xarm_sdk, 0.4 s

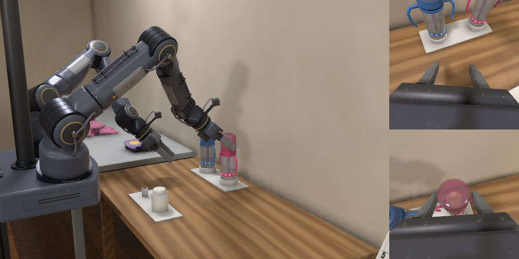R 654 -80 157, 73 -12 -67, -16 -99 0, 76. L 496 86 91, 63 -32 -71, -45 -90 0, 66. Base. Camera -165 -1463 595, 43 87 -23, 89 -45 -2
right.set_servo_cartesian([653.9, -79.5, 157.2, 180.0, -47.8, -9.2])
right.set_gripper_position(584)
left.set_servo_cartesian([496.3, 85.8, 91.2, 179.7, -45.0, -26.2])
left.set_gripper_position(508)
base.move(0.0, 0.0, 0.0)

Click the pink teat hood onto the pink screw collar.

right.set_servo_cartesian([634.5, -76.5, 183.0, 180.0, -47.7, -8.7])
base.move(-0.1, 0.1, 0.0)
